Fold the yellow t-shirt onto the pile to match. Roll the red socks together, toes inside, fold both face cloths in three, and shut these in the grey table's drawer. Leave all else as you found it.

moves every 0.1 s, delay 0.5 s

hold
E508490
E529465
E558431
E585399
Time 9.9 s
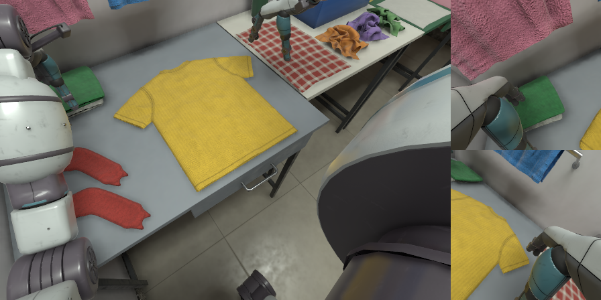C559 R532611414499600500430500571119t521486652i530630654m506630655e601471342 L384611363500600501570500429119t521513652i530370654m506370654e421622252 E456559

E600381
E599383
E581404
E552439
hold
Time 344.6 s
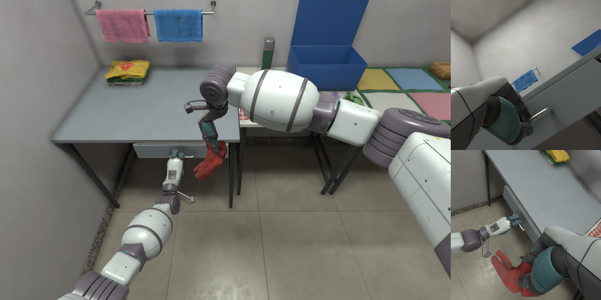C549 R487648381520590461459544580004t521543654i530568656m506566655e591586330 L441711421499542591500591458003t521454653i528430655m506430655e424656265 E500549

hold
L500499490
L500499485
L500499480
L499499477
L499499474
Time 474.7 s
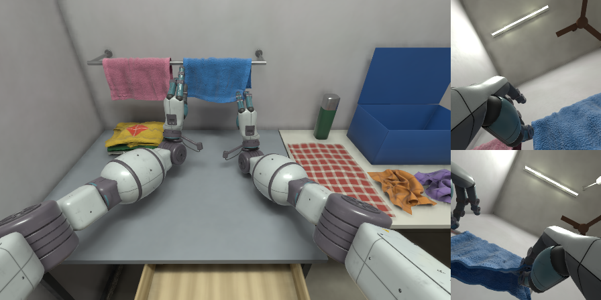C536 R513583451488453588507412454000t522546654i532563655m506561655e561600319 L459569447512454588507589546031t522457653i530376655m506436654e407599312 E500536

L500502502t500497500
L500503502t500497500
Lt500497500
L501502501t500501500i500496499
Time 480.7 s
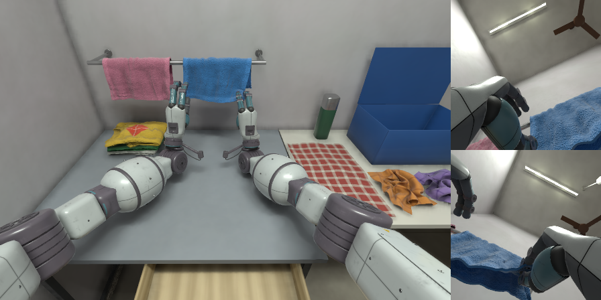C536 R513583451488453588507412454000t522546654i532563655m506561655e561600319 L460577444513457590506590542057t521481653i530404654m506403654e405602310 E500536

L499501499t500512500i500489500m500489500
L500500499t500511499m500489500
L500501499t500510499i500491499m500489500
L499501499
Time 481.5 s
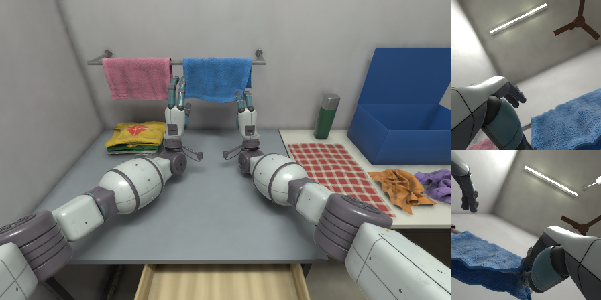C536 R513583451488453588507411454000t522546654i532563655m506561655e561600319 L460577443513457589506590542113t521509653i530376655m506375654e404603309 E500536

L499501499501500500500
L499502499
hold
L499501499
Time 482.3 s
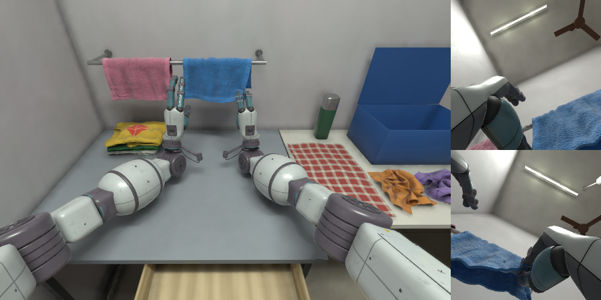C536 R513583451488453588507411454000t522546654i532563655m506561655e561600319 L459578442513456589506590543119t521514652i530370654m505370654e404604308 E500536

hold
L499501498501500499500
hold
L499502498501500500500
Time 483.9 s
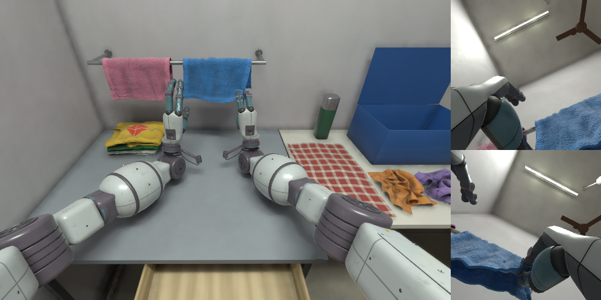C536 R513583451488453588507411454000t522546654i532563655m506561655e561600319 L458579439513452587506588548119t521514652i530370654m505370654e404605308 E500536

L500499515
L500499518
L500499519
L500499519
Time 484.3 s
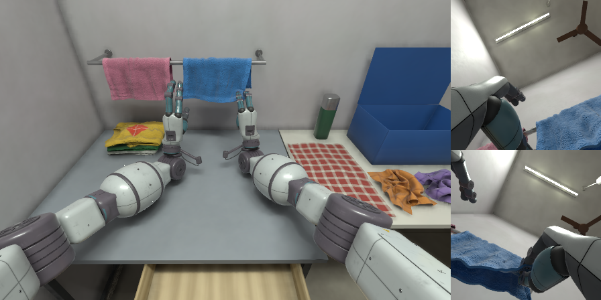C536 R513583451488453588507411454000t522546654i532563655m506561655e561600319 L458580439512450586507587549119t521514652i530370654m505370654e405604309 E500536

L500498518500500499500
L500496517501500499500
L500495516502500499500
L501494514502499500500
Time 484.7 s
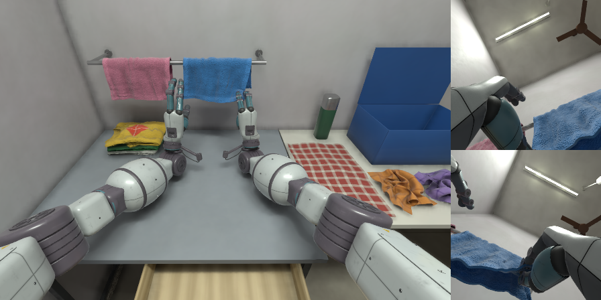C536 R513583451488453588507411454000t522546654i532563655m506561655e561600319 L458580445513450586507586550119t521514652i530370654m505370654e411603312 E500536

L501492511
L500492509
L499492506500500499500
L500495503
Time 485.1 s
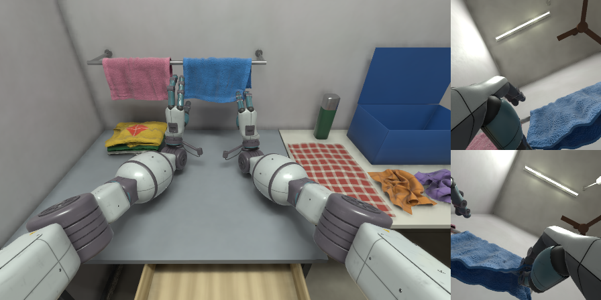C536 R513583451488453588507411454000t522546654i532563655m506561655e561600319 L458579452513449585508586551119t521514652i530370654m505370654e423599317 E500536

hold
L500499501
hold
hold
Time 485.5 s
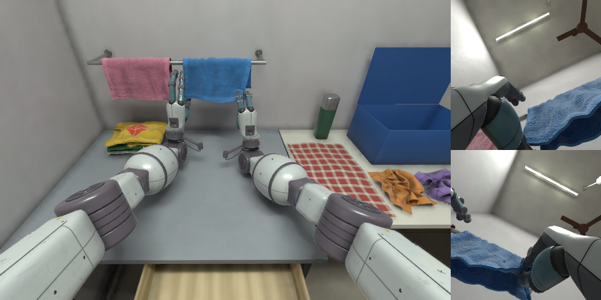C536 R513583451488453588507412454000t522546654i532563655m506561655e561600319 L458576456512447584507585552119t521514652i530370654m505370654e435594321 E500536

hold
hold
hold
hold
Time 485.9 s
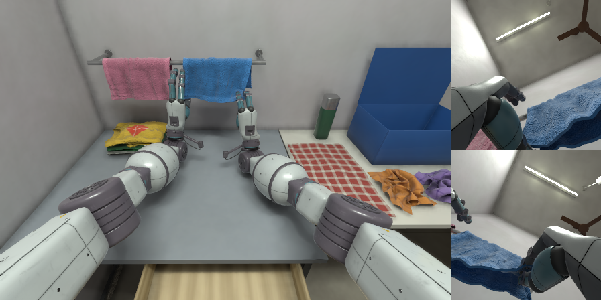C536 R513583451488453588507411454000t522546654i532563655m506561655e561600319 L458575457512447584508585552119t521514652i530370654m505370654e437592322 E500536

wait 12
Lt500495501i500501500m500501500
Lt500490502i500504501m500504500
Lt500490502i500505501m500505500
Lt500492501i500507501m500505500
Lt500495500m500505500
L501499500499500500500i500504500m500505500
L501500499t500497499i500503499m500505500
Lt500495500i500503500m500505500
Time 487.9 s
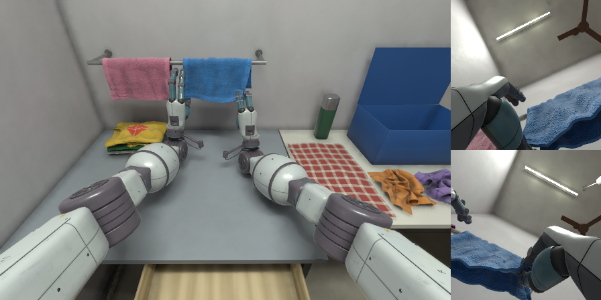C536 R513583451488453588507411454000t522546654i532563655m506561655e561600319 L458575457512447584508585552117t521509652i530372654m505371654e437592322 E500536

L500501498t500495500i500504500m500505500
L501500499500500501500t500494500i500505500m500505500
L501501498t500495500m500505500
Lt500495500i500504500m500505500
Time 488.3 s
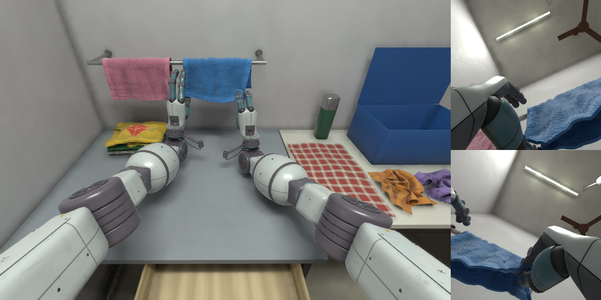C536 R513583451488453588507411454000t522546654i532563655m506561655e561600319 L458575457512447584508585552102t521501653i530380655m506377654e436593322 E500536

L499501498499500500500t500495500i500505500m500505500
L500501499t500495500i500505500m500505500
L500501498t500496500i500505500m500505500
Lt500496500i500505500m500505500
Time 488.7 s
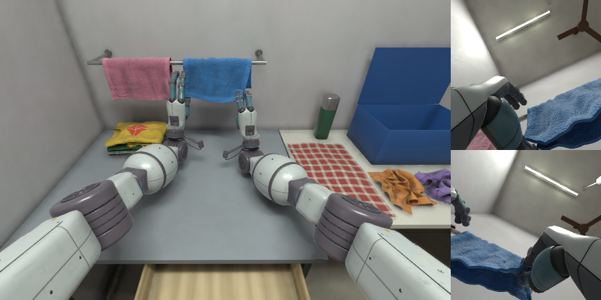C536 R513583451488453588507411454000t522546654i532563655m506561655e561600319 L458575456512448585508585552091t521496653i530385655m506383654e433594321 E500536

L500501498t500496500i500505500m500505500
Lt500496500i500505500m500505500
L500501499t500497500i500505500m500505500
L501500499t500497500i500505500m500505500
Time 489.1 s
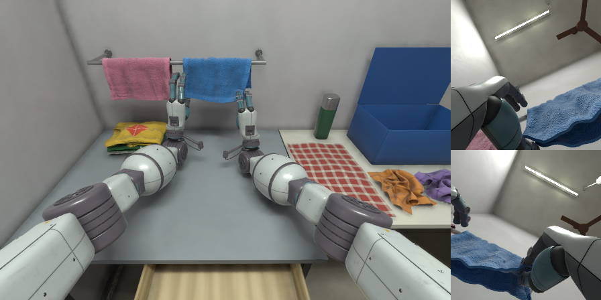C536 R513583451488453588507411454000t522546654i532563655m506561655e561600319 L458575456512449585507586551078t521489653i530391655m506390654e430595320 E500536

L501500498499500500500t500497500i500505500m500505500
Lt500496500i500505500m500505500
L500501499i500505500m500505500
L501501499t500496500i500505500m500505500
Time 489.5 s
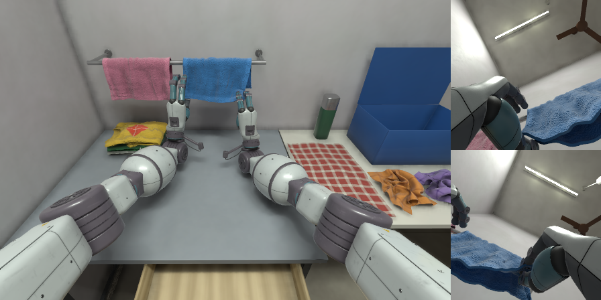C536 R513583451488453588507411454000t522546654i532563655m506561655e561600319 L458575455512449585507586551068t521485653i530397655m506396654e429596320 E500536

L501501499t500497500i500505500m500505500
L500500498t500496500i500505500m500505500
Lt500496500i500505500m500505500
L500501499499500500500t500496500i500505500m500505500
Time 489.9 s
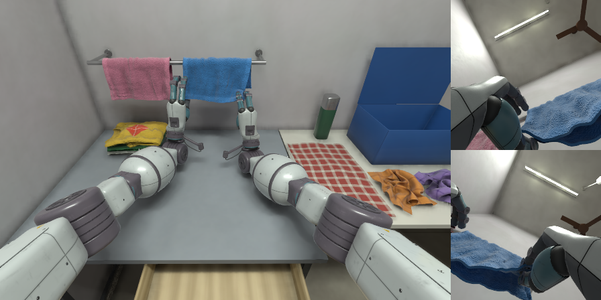C536 R513583451488453588507411454000t522546654i532563655m506561655e561600319 L458575454512450585507586550059t521482653i530403655m506402654e426597319 E500536

Lt500496500i500505500m500505500e495498500
L500502499t500496500i500505500m500505500
Lt500496500i500505500m500505500
Lt500496500i500505500m500505500
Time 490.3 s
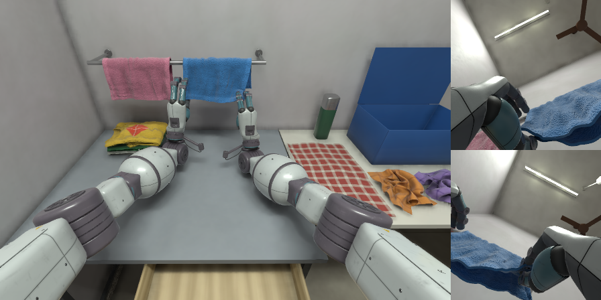C536 R513583451488453588507411454000t522546654i532563655m506561655e561600319 L459576454512449585507586550049t521478653i530409655m506408654e426597319 E500536

L501500500t500496500i500505500m500505500
Lt500496500i500505500m500505500
L501501499499500500500t500496500i500506500m500505500
Lt500495500i500506500m500505500
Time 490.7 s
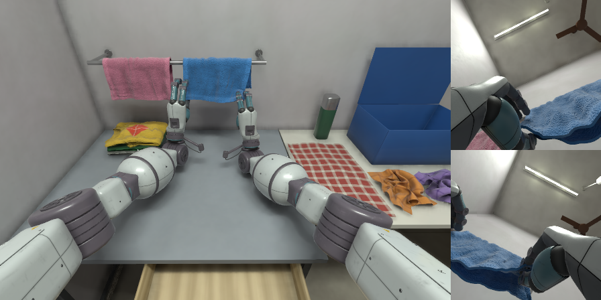C536 R513583451488453588507411454000t522546654i532563655m506561655e561600319 L459576454512450586507587549038t521473653i530415655m506414654e424597318 E500536

L500501499t500495500i500506500m500505500
Lt500495500i500506500m500505500
L501501500t500495500i500506500m500505500
L500501500t500495500i500506500m500505500
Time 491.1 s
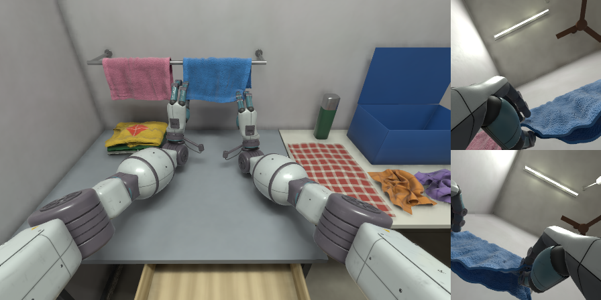C536 R513583451488453588507412454000t522546654i532563655m506561655e561600319 L459576454512450586507587549028t522469653i530421655m506420654e424597318 E500536

L500501500t499495500i500506500m500505500
L500501500499500500500t499495500i500507499m500505500
Lt500495500i500506499m500505500
L500501500t500495500m500505500
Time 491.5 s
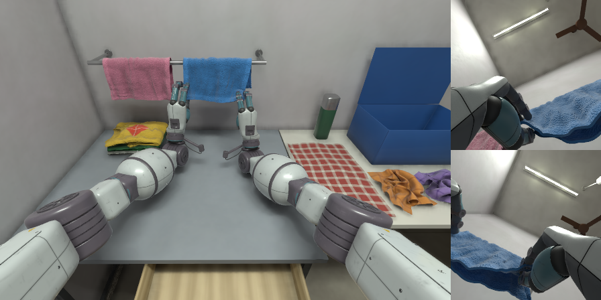C536 R513583451488453588507412454000t522546654i532563655m506561655e561600319 L459577453512451586507587548015t522463653i530428655m506426654e423597318 E500536

L500501500t500493500m500505500
Lt500494500m500505500
L501501500t501488496i500510497m500503498
L501502501499500501500t502478492i499515494m500507496
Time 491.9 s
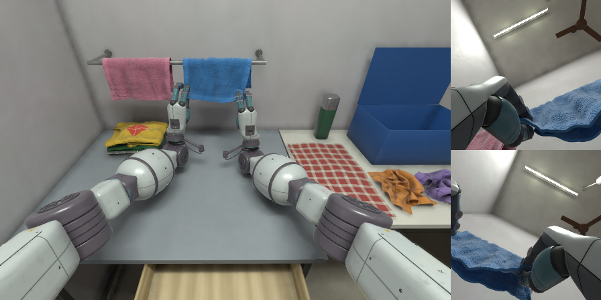C536 R513583451488453588507411454000t522546654i532563655m506561655e561600319 L459577453512451587507587548003t521458653i530435655m506432655e422598318 E500536

Lt503471489i498520492m501510495
Lm501509496
L500501501
L500502501
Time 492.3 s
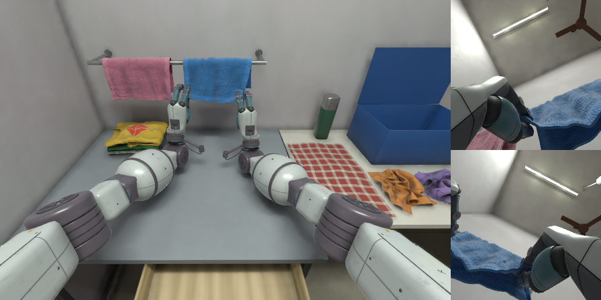C536 R513583451488453588507411454000t522546654i532563655m506561655e561600319 L459577453512452587507588548000t521456655i530435656m506437655e422598317 E500536

hold
L500502500
L500501500
hold
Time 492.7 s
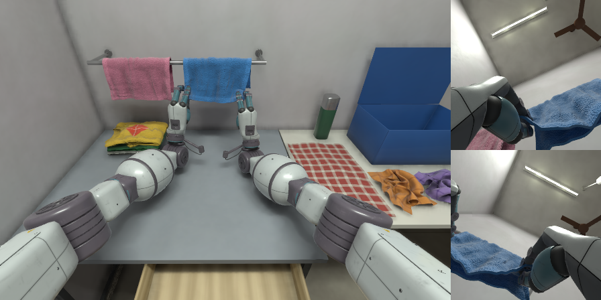C536 R513583451488453588507411454000t522546654i532563655m506561655e561600319 L460578454513453587506588547000t520456654i529438655m506439654e422598317 E500536

hold
hold
hold
hold
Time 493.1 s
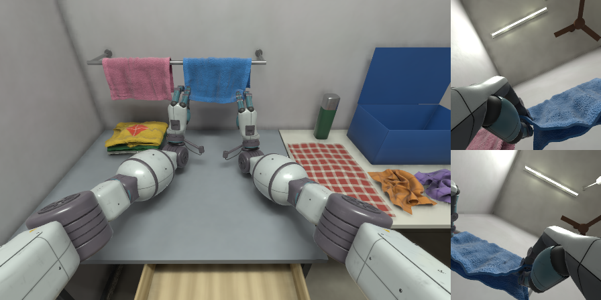C536 R513583451488453588507411454000t522546654i532563655m506561655e561600319 L459578454513453587506588547000t520456654i529438655m506439654e423598318 E500536

hold
hold
hold
hold
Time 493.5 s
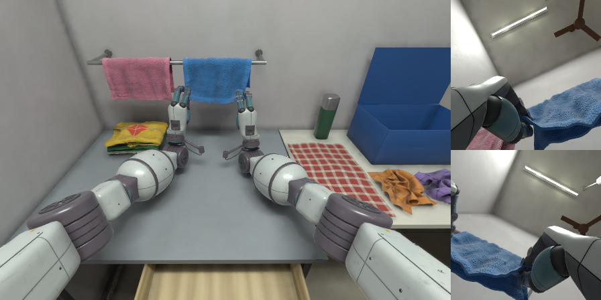C536 R513583451488453588507411454000t522546654i532563655m506561655e561600319 L460579454513453587506588547000t520456654i529438655m506439654e423598318 E500536

hold
hold
hold
hold
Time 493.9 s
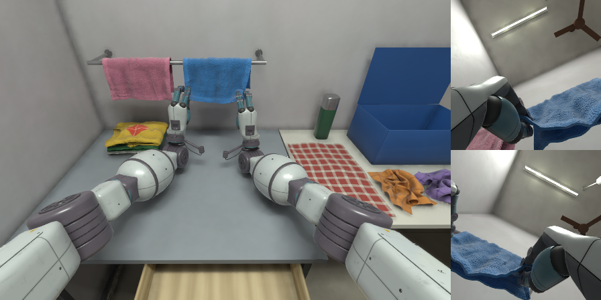C536 R513583451488453588507411454000t522546654i532563655m506561655e561600319 L460579454513453587506588547000t520456654i529438655m506439654e423598318 E500536

hold
hold
hold
hold
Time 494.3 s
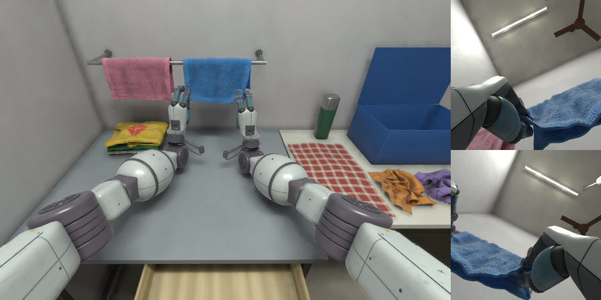C536 R513583451488453588507411454000t522546654i532563655m506561655e561600319 L460579454513453587506588547000t520456654i529438655m506439654e423598318 E500536

hold
hold
hold
hold
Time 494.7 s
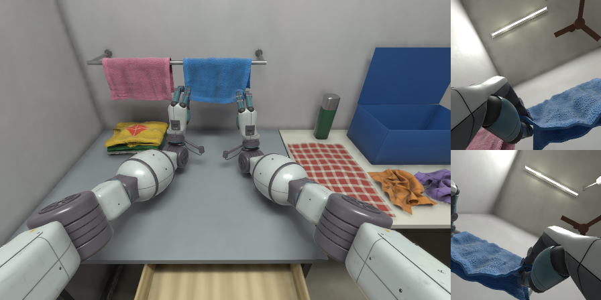C536 R513583451488453588507411454000t522546654i532563655m506561655e561600319 L460579454513453587506588547000t520456654i529438655m506439654e423598318 E500536

hold
hold
hold
hold
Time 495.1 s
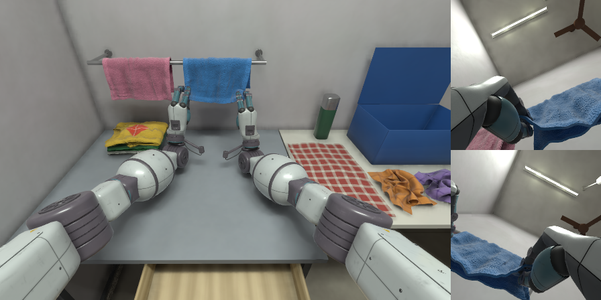C536 R513583451488453588507411454000t522546654i532563655m506561655e561600319 L460579454513453587506588547000t520456654i529438655m506439654e423598318 E500536

hold
hold
hold
hold
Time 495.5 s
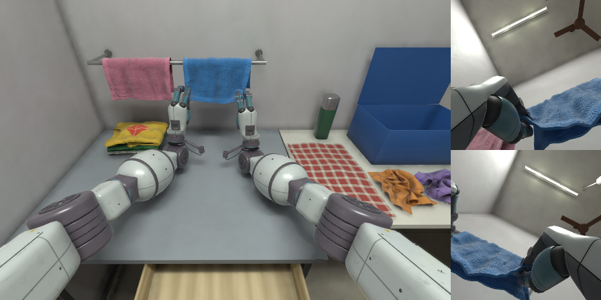C536 R513583451488453588507411454000t522546654i532563655m506561655e561600319 L460579454513453587506588547000t520456654i529438655m506439654e423598318 E500536

L500500500499500500500
R500497498 L500498498
R500492495498500500500e521499498 L499495494498500500500
R501487492497500499500 L499491490497500500500
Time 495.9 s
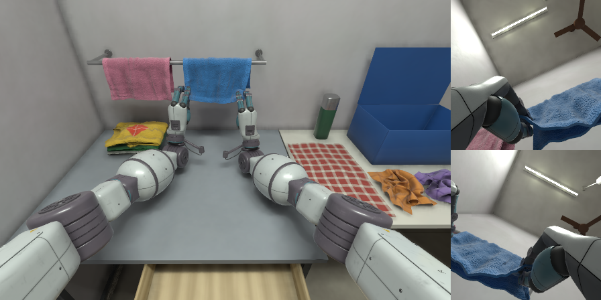C536 R513583451488453588507411454000t522546654i532563655m506561655e561600319 L460579454513453587506588547000t520456654i529438655m506439654e423598318 E500536

R502484489496500499500 L499488486496500500500
R501482487495500499500 L500486483495500501500
R500480486495500499500 L499486482495500501500
R500480486495499499500 L499485483495501501500
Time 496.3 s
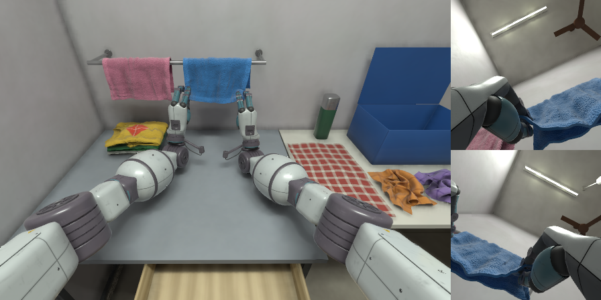C536 R512582451488453588507411454000t522546654i532563655m506561655e562600318 L460578454513453588506588546000t520456654i529438655m506439654e422598317 E500536

R500482487496499499500 L500488485496501501500e471498488
R501485490497500499500e521497495 L499489488497500501500
R500490493498500500500e514496497 L500492491498500501500
R500494497e507497498
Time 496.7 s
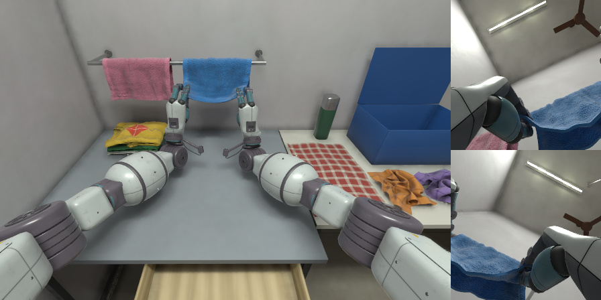C536 R513577447488459590506409459000t522546654i532563655m506561655e576601316 L459575449512459590506591541000t520456654i529438655m506439654e408601312 E500535

hold
hold
hold
hold
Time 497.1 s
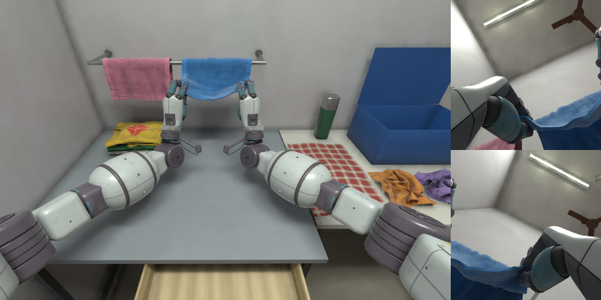C536 R513569442487465593504406465000t522546654i532563655m506561655e589600312 L459569442513465593505594535000t520456654i529438655m506439654e395600306 E500535

L500499499
hold
B494500500
B483501500
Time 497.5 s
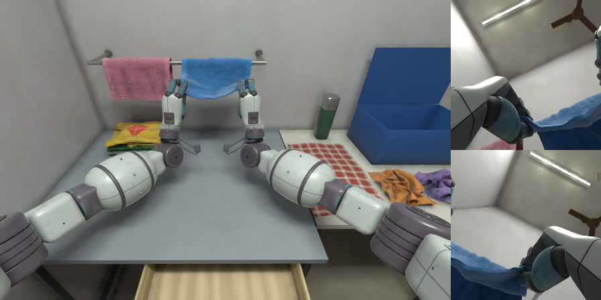C536 R513568441487466593505406466000t522546654i532563655m506561655e589600312 L459569442513466593505594534000t520456654i529438655m506439654e394600306 E500536

R500499498 B469502500
R499495494500500500500 B457503500
R499495494 L499495495500500500500 B446504500
B438504499
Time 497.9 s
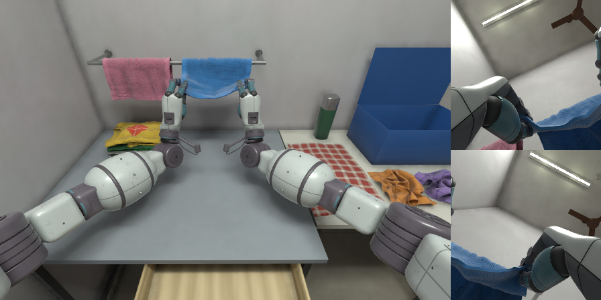C536 R513568442487465593505406466000t522546654i532563655m506561655e589600312 L459568441513465593505594534000t520456654i529438655m506439654e394600306 E500535

L500499499 B433504499
B431504499
B431505500
B435505500
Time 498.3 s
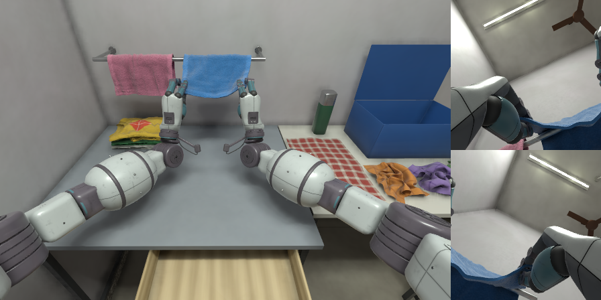C536 R513568441487466593505406466000t522546654i532563655m506561655e589600314 L459569441513465593505594534000t520456654i529438655m506439654e395600308 E500536

B442504500
B451503500
B462502499
B475501499
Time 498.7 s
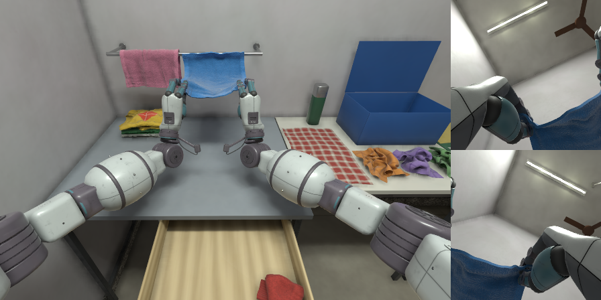C536 R513568441487466593505406466000t522546654i532563655m506561655e589600316 L459568442513466593505594534000t520456654i529438655m506439654e394600309 E500536

B489501500
hold
hold
hold
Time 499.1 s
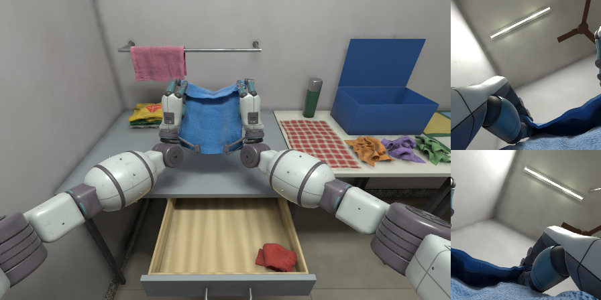C536 R513568442487466593505406466000t522546654i532563655m506561655e589601313 L459568442513466593505594534000t520456654i529438655m506439654e394600306 E500535

hold
hold
hold
hold
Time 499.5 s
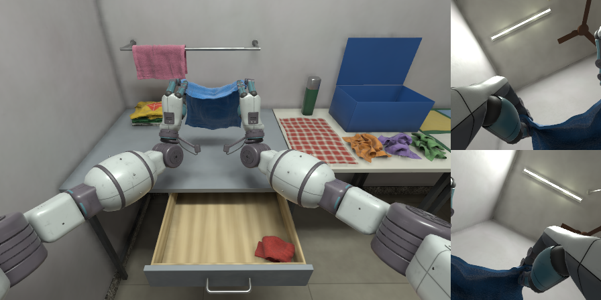C536 R513568441487466593505406466000t522546654i532563655m506561655e589600312 L460568442513466593505594534000t520456654i529438655m506439654e394600306 E500535

hold
hold
hold
hold
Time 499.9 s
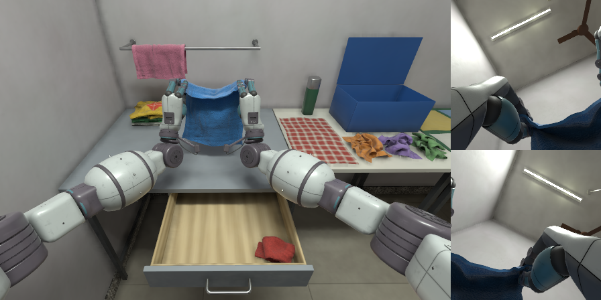C536 R513568442487466593505406466000t522546654i532563655m506561655e589600313 L460568442513466593505594534000t520456654i529438655m506439654e394600306 E500535

hold
hold
hold
hold
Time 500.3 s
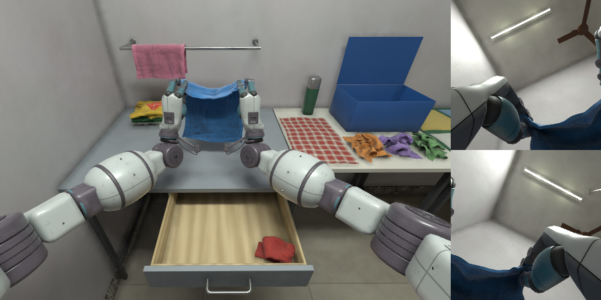C536 R513568441487466593505406466000t522546654i532563655m506561655e589600312 L459568442513466593505594534000t520456654i529438655m506439654e394600306 E500536

hold
hold
hold
hold
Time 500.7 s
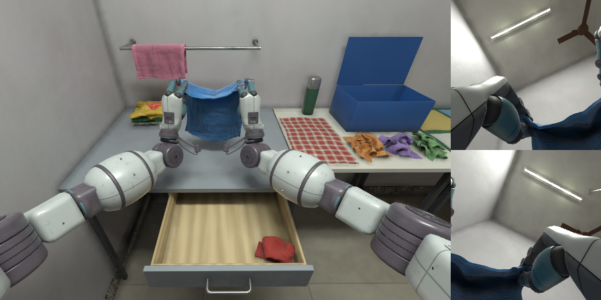C536 R513568441487466593505406466000t522546654i532563655m506561655e589600312 L459568442513466593505594534000t520456654i529438655m506439654e394600306 E500536

hold
hold
hold
hold
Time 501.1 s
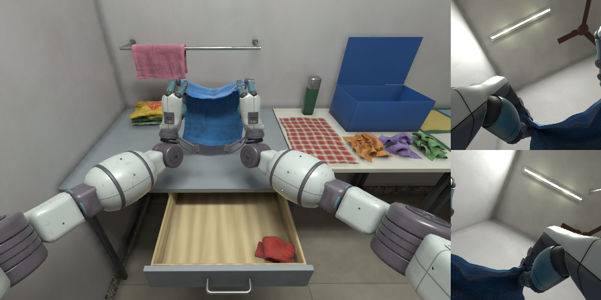C536 R513568441487466593505406466000t522546654i532563655m506561655e589600312 L459568442513466593505594534000t520456654i529438655m506439654e394600306 E500536

hold
hold
hold
hold
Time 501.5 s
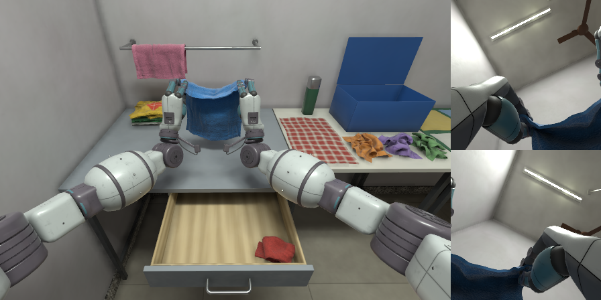C536 R513568441487466593505406466000t522546654i532563655m506561655e589600312 L459568442513466593505594534000t520456654i529438655m506439654e394600306 E500536

hold
hold
hold
hold
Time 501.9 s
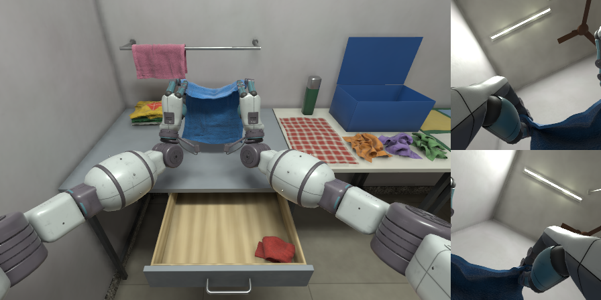C536 R513568441487466593505406466000t522546654i532563655m506561655e589600312 L459568442513466593505594534000t520456654i529438655m506439654e394600306 E500536

hold
hold
hold
hold
